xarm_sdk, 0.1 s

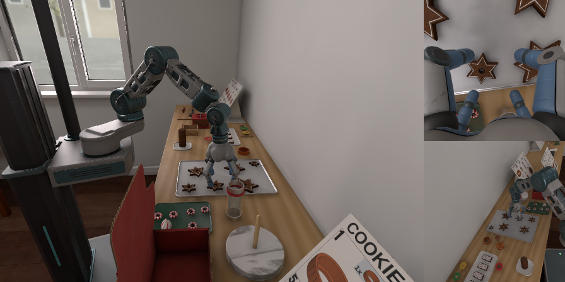R 491 -225 50, 6 -3 -100, 37 -93 5, 93, tips 0 -56 157, 56 0 158, 0 56 157, -56 0 157. Base. Camera 190 -887 540, 33 85 -42, 94 -35 2
arm.set_servo_cartesian([491.2, -224.8, 50.4, 177.1, -2.6, 22.1])
arm.set_gripper_position(494)
arm.move_thumb(0.0, -56.1, 157.4)
arm.move_index(56.1, 0.0, 157.5)
arm.move_middle(0.0, 56.1, 157.4)
arm.move_ring(-56.2, 0.0, 157.3)
base.move(0.0, 0.0, 0.0)

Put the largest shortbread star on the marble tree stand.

arm.set_servo_cartesian([496.8, -225.4, 58.7, 171.5, -7.6, 22.5])
arm.set_gripper_position(496)
arm.move_thumb(0.0, -56.2, 157.1)
arm.move_middle(0.0, 56.7, 157.4)
arm.move_ring(-56.8, 0.0, 157.2)
